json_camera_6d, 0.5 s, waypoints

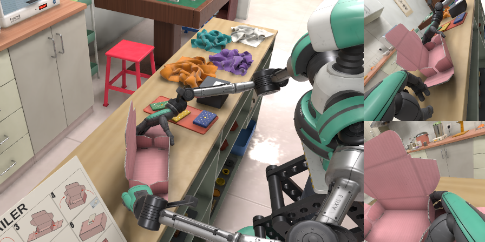R -104 75 1288, -8 94 -32, -100 -8 1, 96, tips 14 -23 117, 20 116 119, 4 113 122, -12 107 121, -28 105 101. L -107 252 1006, -13 67 73, 31 73 -61, 17, tips 15 -28 124, 23 -63 125, 6 -58 123, -10 -40 66, -22 -39 59. Base. Camera 873, 5 -80 -59
{"right": {"position": [-0.104, 0.075, 1.288], "rotation": [0.014, -0.320, -0.947, -0.997, -0.078, 0.011], "gripper": 0.096, "thumb": [0.014, -0.023, 0.117], "index": [0.020, 0.116, 0.119], "middle": [0.004, 0.113, 0.122], "ring": [-0.012, 0.107, 0.121], "little": [-0.028, 0.105, 0.101]}, "left": {"position": [-0.107, 0.252, 1.006], "rotation": [0.943, -0.146, 0.301, 0.308, 0.728, -0.613], "gripper": 0.017, "thumb": [0.015, -0.028, 0.124], "index": [0.023, -0.063, 0.125], "middle": [0.006, -0.058, 0.123], "ring": [-0.010, -0.040, 0.066], "little": [-0.022, -0.039, 0.059]}, "base": [0.000, 0.000, 0.000]}

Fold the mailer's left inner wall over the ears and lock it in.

{"right": {"position": [-0.104, 0.080, 1.286], "rotation": [0.016, -0.321, -0.947, -0.997, -0.071, 0.007], "gripper": 0.096, "thumb": [0.014, -0.019, 0.119], "index": [0.022, 0.110, 0.121], "middle": [0.004, 0.111, 0.123], "ring": [-0.013, 0.108, 0.121], "little": [-0.028, 0.105, 0.101]}, "left": {"position": [-0.099, 0.208, 1.034], "rotation": [0.987, -0.048, 0.153, 0.125, 0.826, -0.549], "gripper": 0.025, "thumb": [0.015, -0.028, 0.124], "index": [0.024, -0.066, 0.125], "middle": [0.007, -0.071, 0.126], "ring": [-0.010, -0.040, 0.066], "little": [-0.021, -0.039, 0.059]}, "base": [0.000, 0.000, 0.000]}
